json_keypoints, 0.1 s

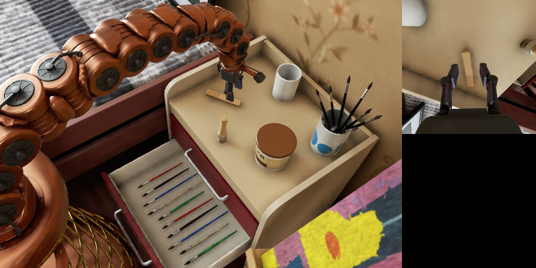R 793 -47 410, 11 -6 -99, -97 -22 -10, 46. Camera 113 -528 1369, 41 38 -83, 69 -72 1
{"arm": {"points": [779.3, -40.1, 528.7, 824.9, -39.6, 412.9, 760.8, -54.3, 406.4]}}

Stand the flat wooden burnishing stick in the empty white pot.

{"arm": {"points": [786.0, -45.6, 507.8, 832.3, -42.5, 392.4, 769.2, -60.5, 385.4]}}
